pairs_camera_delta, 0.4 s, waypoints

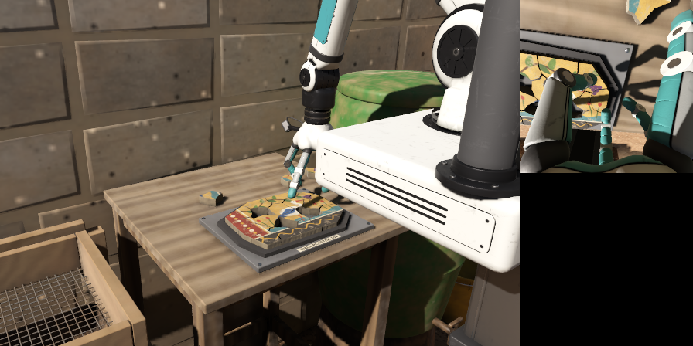R 129 21 1090, -1 93 37, 98 9 -20, 57, tips 0 -36 147, 110 -36 131, 21 29 146, -22 29 147, -110 -36 131. Base. Camera 488, 1 -93 -37

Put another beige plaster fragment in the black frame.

position x=-47 y=-35 z=+112 rotation rx=+0.2 ry=+26.3 rz=+10.6 grip=+1 thumb thumb_x=+0 thumb_y=+0 thumb_z=+0 index index_x=+2 index_y=+0 index_z=-2 middle middle_x=+0 middle_y=+0 middle_z=+1 ring ring_x=+0 ring_y=+0 ring_z=+1 little little_x=-2 little_y=-1 little_z=-1
